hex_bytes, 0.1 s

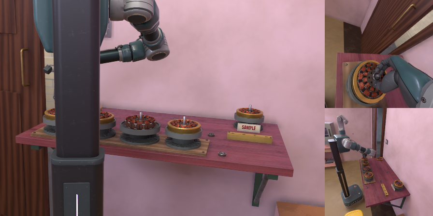R -402 364 1434, 0 100 0, -61 0 79, 23, tips 14 26 124, 24 65 125, 6 64 125, -10 43 56, -22 42 51. Base. Camera 478, 1 24 97, 100 -4 0

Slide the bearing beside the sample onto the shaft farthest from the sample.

7F9806805800800800BE5800800800800800800800800800800800800800800800800800800
